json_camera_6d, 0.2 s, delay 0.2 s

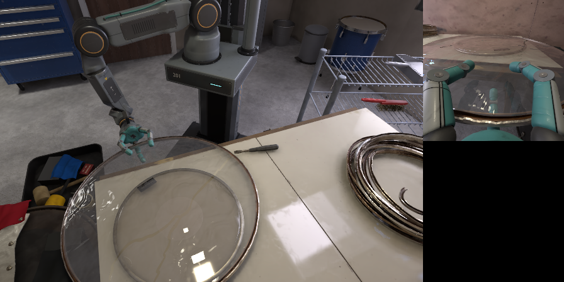R -253 39 874, 50 64 -59, -77 64 5, 69, tips 0 -46 147, 35 20 146, -35 20 146. Camera 655, 1 -71 -71
{"arm": {"position": [-0.253, 0.039, 0.874], "rotation": [-0.405, -0.425, -0.810, -0.767, 0.639, 0.048], "gripper": 0.069, "thumb": [0.000, -0.046, 0.147], "index": [0.035, 0.020, 0.146], "middle": [-0.035, 0.020, 0.146]}}

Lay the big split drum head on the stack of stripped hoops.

{"arm": {"position": [-0.243, 0.052, 0.861], "rotation": [-0.416, -0.435, -0.798, -0.762, 0.646, 0.046], "gripper": 0.058, "thumb": [0.000, -0.042, 0.147], "index": [0.036, 0.021, 0.147], "middle": [-0.035, 0.021, 0.147]}}
